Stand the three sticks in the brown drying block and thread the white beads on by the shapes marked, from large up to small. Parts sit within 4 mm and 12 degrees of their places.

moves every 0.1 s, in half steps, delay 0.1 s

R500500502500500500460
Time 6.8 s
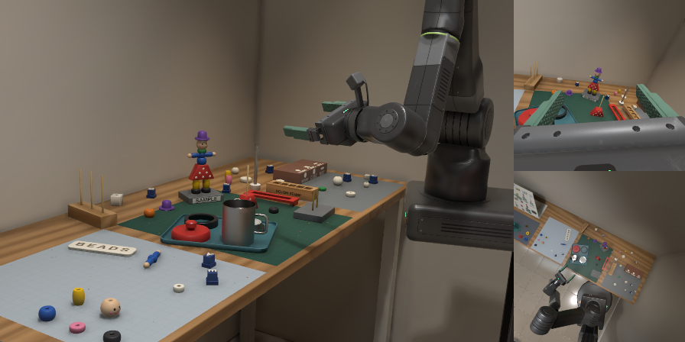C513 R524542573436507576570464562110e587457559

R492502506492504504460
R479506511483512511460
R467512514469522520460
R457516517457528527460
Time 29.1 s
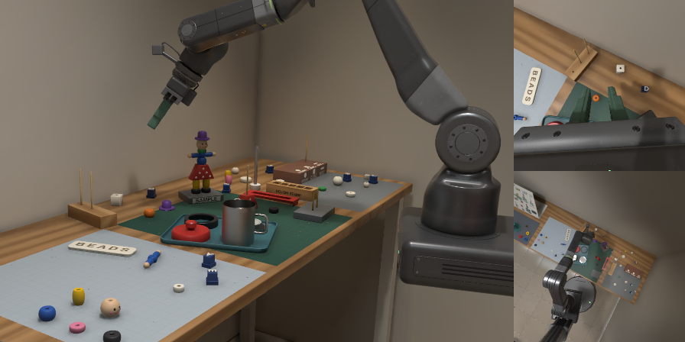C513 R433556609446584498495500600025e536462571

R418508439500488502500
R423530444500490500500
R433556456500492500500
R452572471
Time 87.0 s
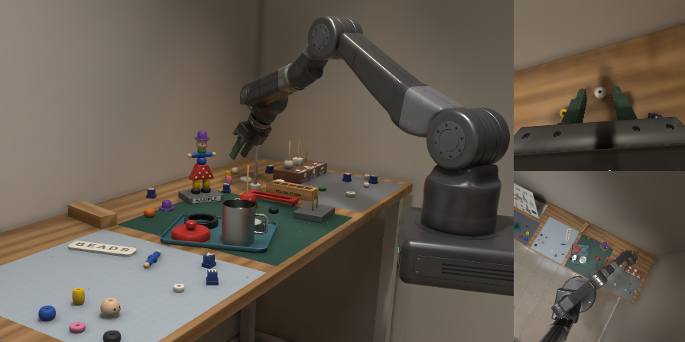C513 R487596725458583538567500574039e544501629

hold
R502500500
R498510502
R494524502
R492540504
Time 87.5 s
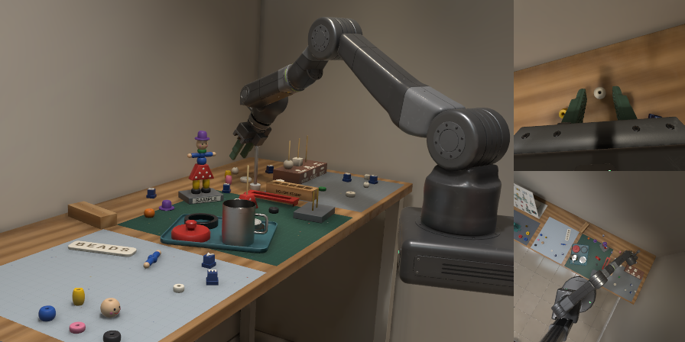C513 R486597726458583538567500574039e544502630

R492546506
R496542502
R500528500
R502512498
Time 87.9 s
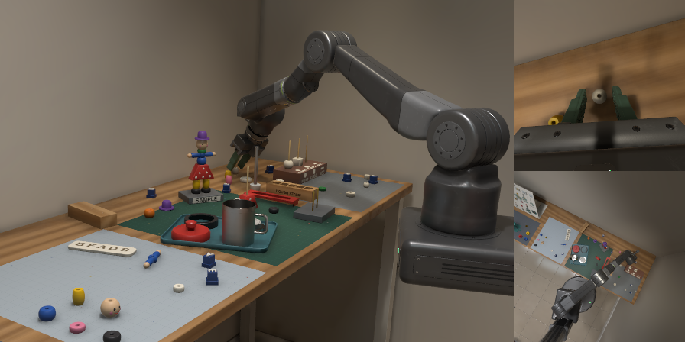C513 R485607727459583538567500574039e542510632

hold
hold
R500496498500500500480
hold
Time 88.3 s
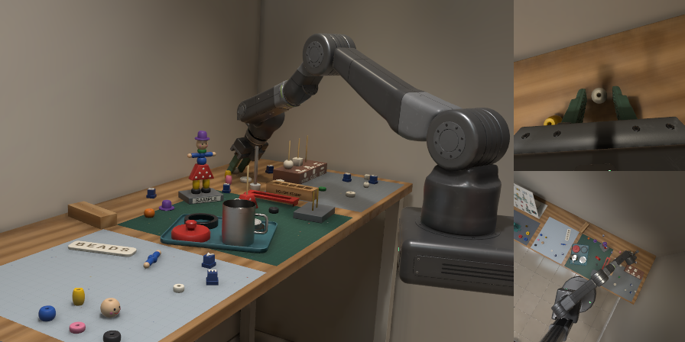C513 R485608727458583538567500574039e542511632

R502498498
hold
hold
hold
R502482498500500500496
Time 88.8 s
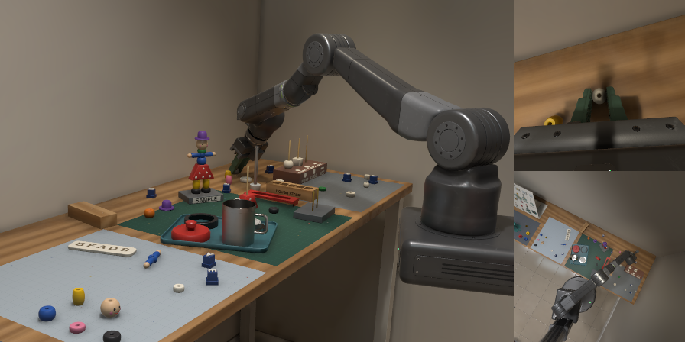C513 R485608727458583538567500574022e542511632

R502464498
R504432496502498500500
R508412494500494500500
R522400491500490500500
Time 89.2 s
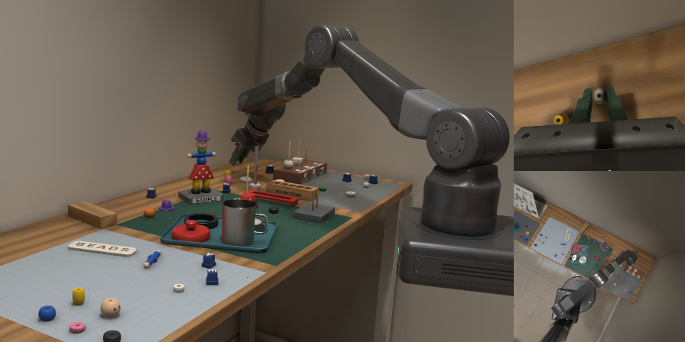C513 R485596727458583537566500575021e544502630

R535402486500488500500
R555412481500486500500
R571426476500486500500
R584446471498488500500
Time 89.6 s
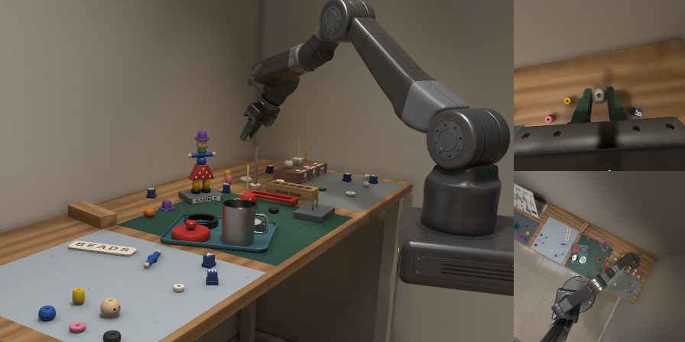C513 R496578723454582533558499581021e554486626

R592464467498490498500
R598482466500492498500
R600492466500494500500
R594502468500496500500
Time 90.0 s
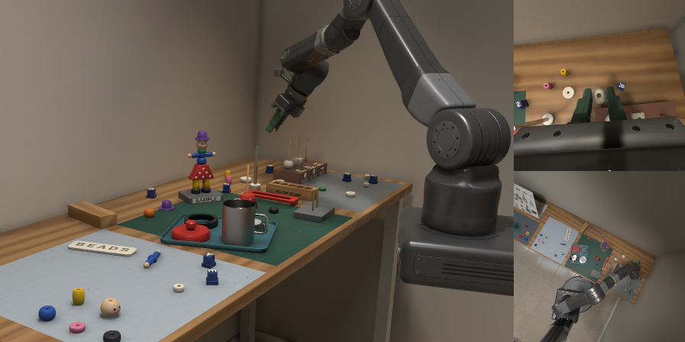C513 R514573717453583530553499585021e563477623

R583508473
R559510481
R537506488
R518502493
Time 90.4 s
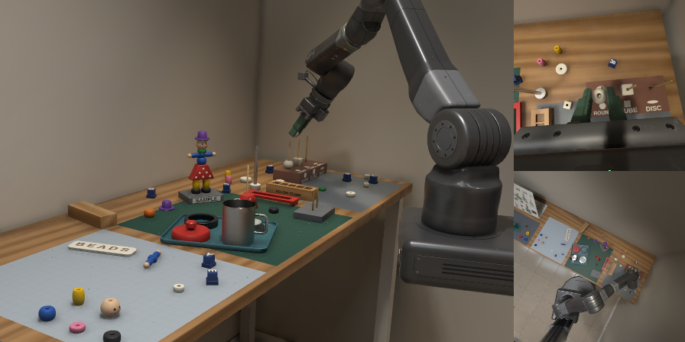C513 R530575713452583530552499585021e573470621

hold
hold
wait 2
R488500507
R479502515
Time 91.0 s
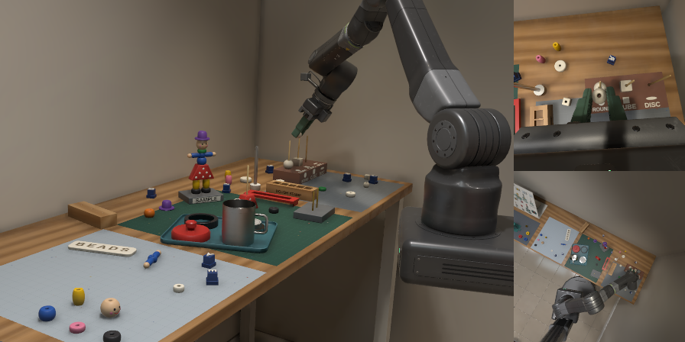C513 R531575713453583530552499585021e572470622

R475506515
R479506513
R488506507
R496508502
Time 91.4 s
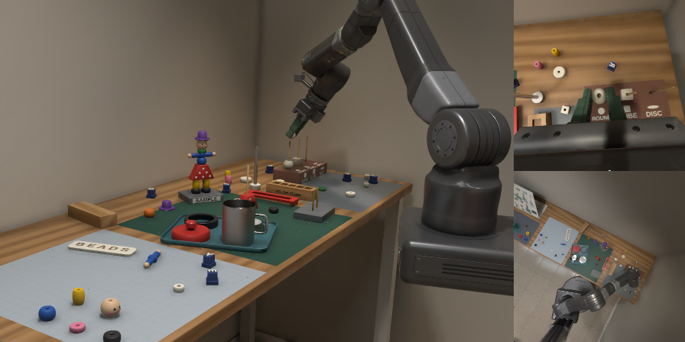C513 R526576716453583530552499585021e570473624

R500510498
R500514496
R500522496
R500530496
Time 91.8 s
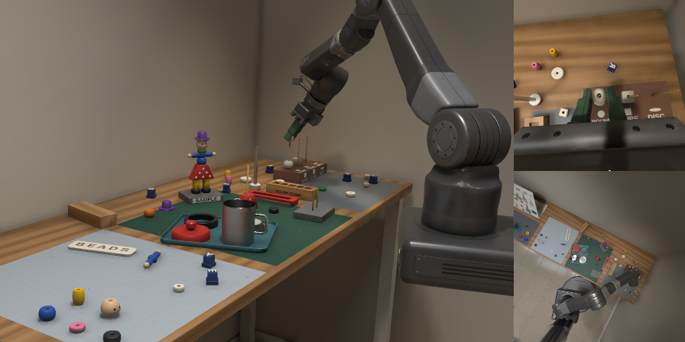C513 R525579716453583530552499585021e569475625

R500548496
R500558494
R500550496
R502530496
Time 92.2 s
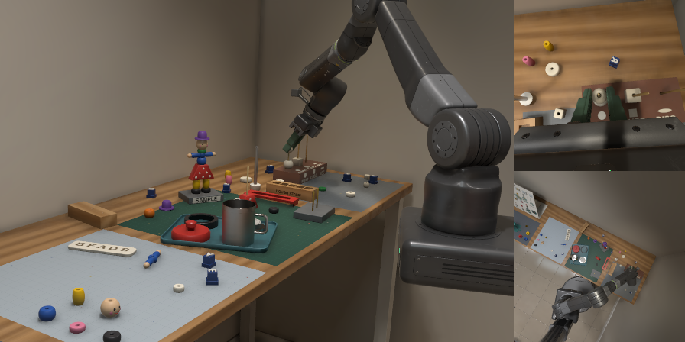C513 R525589716453583530552499585021e568480628

R502512498
R502502498
hold
hold
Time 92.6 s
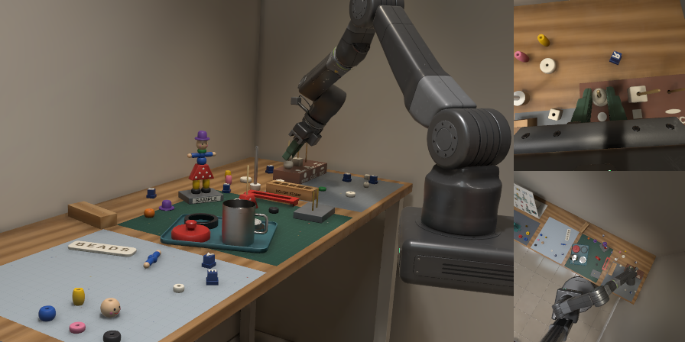C513 R525593716453583530552499585021e567482630

R502498498500500500511
hold
hold
hold
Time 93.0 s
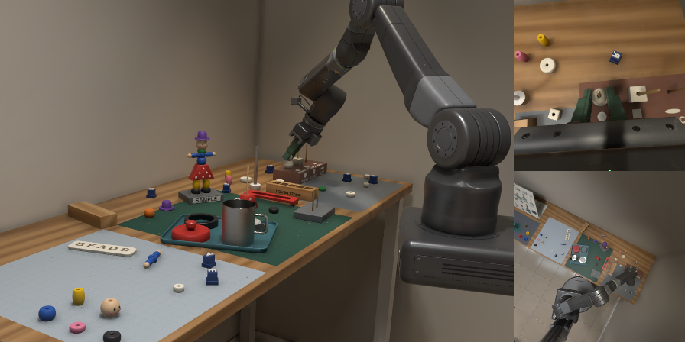C513 R525593716453583530552499585030e567482630

hold
hold
R506482494
R513464489
R527436482
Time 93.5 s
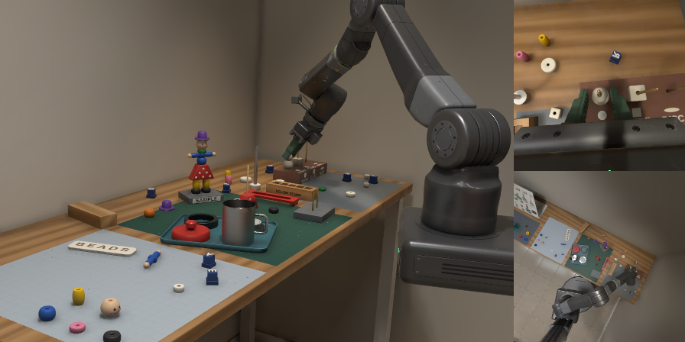C513 R526590715453583530552499585032e568479628

R541418478
R563420472500504500500
R582440467498510500500
R596466466498514498500
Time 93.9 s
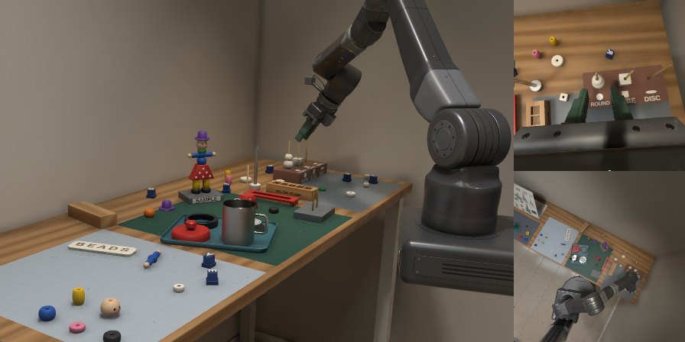C513 R539575709454583531555500583032e577466619

R604488466498518496500
R608498466498520496500
R608500468496520496500
R608504468496522498500
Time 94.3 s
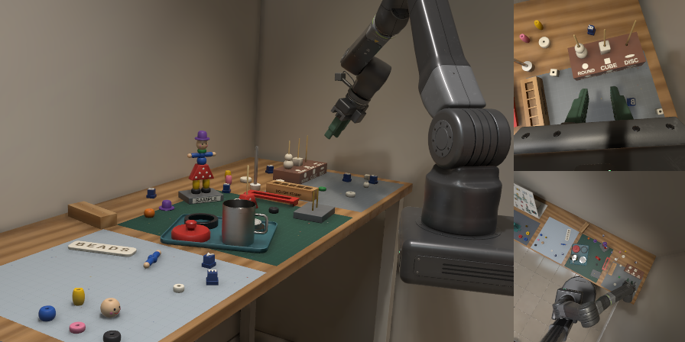C513 R559573703459584535565500576032e584461614

R606514470498522498500
R597538474498520496500
R579562481496518496500
R550580493496514498500
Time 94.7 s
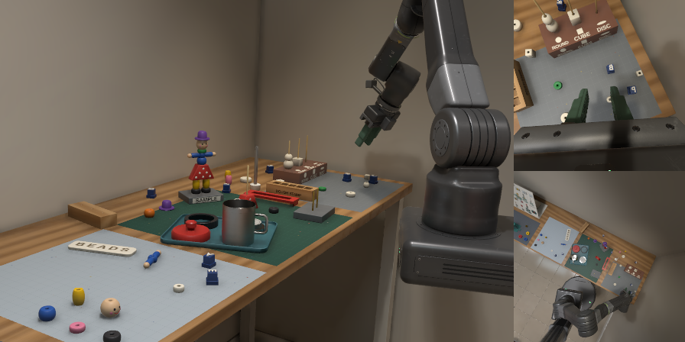C513 R582581698467586539577500564032e595459614

R524582503498508498500
R508566504
R500540502
R498516500
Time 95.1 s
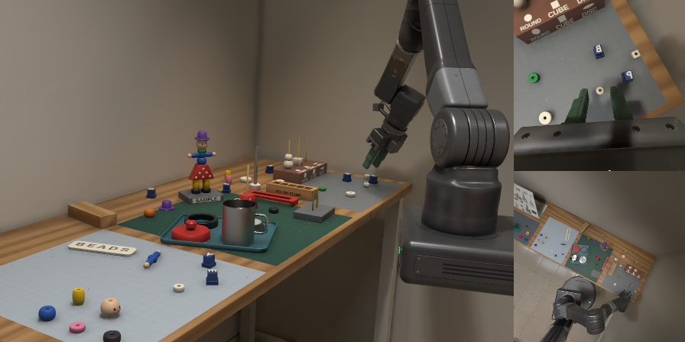C513 R585595699469586539579501561032e595466623

hold
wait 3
R498500498
hold
R498498498
